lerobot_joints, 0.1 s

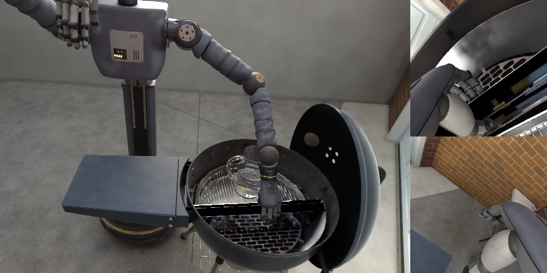R joints 131 21 -84 95 -86 97 -105, 469 -17 1319, 0 0 -100, 100 0 0, 96, tips 15 -12 123, 21 106 124, 4 106 125, -13 107 122, -28 104 102. L joints 26 62 -51 64 71 -27 1, 519 543 715, -5 4 -100, -100 -5 5, 45, tips 15 -15 124, 21 -76 125, 4 -76 126, -13 -76 121, -28 -79 109. Torso joints 717. Camera 1177 219 1554, -80 9 -60, 4 99 9
{"right_j1.pos": 130.7, "right_j2.pos": 21.0, "right_j3.pos": -84.4, "right_j4.pos": 95.3, "right_j5.pos": -85.8, "right_j6.pos": 96.6, "right_j7.pos": -105.2, "right_grip.pos": 100, "right_thumb_x.pos": 14.9, "right_thumb_y.pos": -12.0, "right_thumb_z.pos": 123.1, "right_index_x.pos": 21.1, "right_index_y.pos": 105.6, "right_index_z.pos": 124.2, "right_middle_x.pos": 3.9, "right_middle_y.pos": 106.3, "right_middle_z.pos": 125.3, "right_ring_x.pos": -12.6, "right_ring_y.pos": 106.7, "right_ring_z.pos": 121.6, "right_little_x.pos": -28.2, "right_little_y.pos": 104.3, "right_little_z.pos": 102.2, "left_j1.pos": 26.3, "left_j2.pos": 61.7, "left_j3.pos": -50.8, "left_j4.pos": 63.9, "left_j5.pos": 71.2, "left_j6.pos": -26.7, "left_j7.pos": 0.8, "left_grip.pos": 47, "left_thumb_x.pos": 14.9, "left_thumb_y.pos": -15.3, "left_thumb_z.pos": 124.2, "left_index_x.pos": 21.1, "left_index_y.pos": -75.9, "left_index_z.pos": 125.3, "left_middle_x.pos": 3.7, "left_middle_y.pos": -75.5, "left_middle_z.pos": 125.6, "left_ring_x.pos": -12.7, "left_ring_y.pos": -76.2, "left_ring_z.pos": 121.2, "left_little_x.pos": -27.9, "left_little_y.pos": -78.8, "left_little_z.pos": 109.0, "t1.pos": 716.5}

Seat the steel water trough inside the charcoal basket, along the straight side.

{"right_j1.pos": 130.7, "right_j2.pos": 21.0, "right_j3.pos": -84.4, "right_j4.pos": 95.3, "right_j5.pos": -85.8, "right_j6.pos": 96.6, "right_j7.pos": -105.3, "right_grip.pos": 100, "right_thumb_x.pos": 14.9, "right_thumb_y.pos": -12.0, "right_thumb_z.pos": 123.1, "right_index_x.pos": 21.1, "right_index_y.pos": 105.6, "right_index_z.pos": 124.3, "right_middle_x.pos": 3.9, "right_middle_y.pos": 106.3, "right_middle_z.pos": 125.3, "right_ring_x.pos": -12.6, "right_ring_y.pos": 106.7, "right_ring_z.pos": 121.6, "right_little_x.pos": -28.2, "right_little_y.pos": 104.3, "right_little_z.pos": 102.2, "left_j1.pos": 26.6, "left_j2.pos": 61.9, "left_j3.pos": -50.7, "left_j4.pos": 64.2, "left_j5.pos": 71.2, "left_j6.pos": -27.1, "left_j7.pos": 0.9, "left_grip.pos": 32, "left_thumb_x.pos": 14.9, "left_thumb_y.pos": -18.7, "left_thumb_z.pos": 124.2, "left_index_x.pos": 21.0, "left_index_y.pos": -76.2, "left_index_z.pos": 125.3, "left_middle_x.pos": 3.7, "left_middle_y.pos": -75.9, "left_middle_z.pos": 125.6, "left_ring_x.pos": -12.8, "left_ring_y.pos": -76.3, "left_ring_z.pos": 121.2, "left_little_x.pos": -28.0, "left_little_y.pos": -78.9, "left_little_z.pos": 108.9, "t1.pos": 716.5}
